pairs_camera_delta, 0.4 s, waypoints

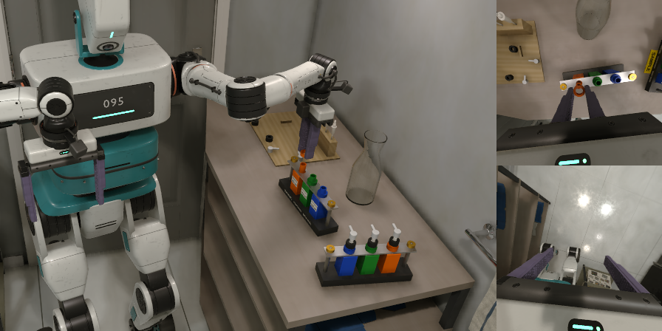R -378 84 1242, -10 81 58, -87 22 -45, 128. L 162 -42 1665, -10 80 59, 41 57 -71, 28. Base. Camera 1088, 10 -81 -58

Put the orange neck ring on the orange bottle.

R: position x=-1 y=+0 z=+0 | L: position x=-4 y=+25 z=+21 rotation rx=+0.0 ry=+0.2 rz=+0.1 grip=-3 | base forward=+0 left=+0 turn_left=+0.0
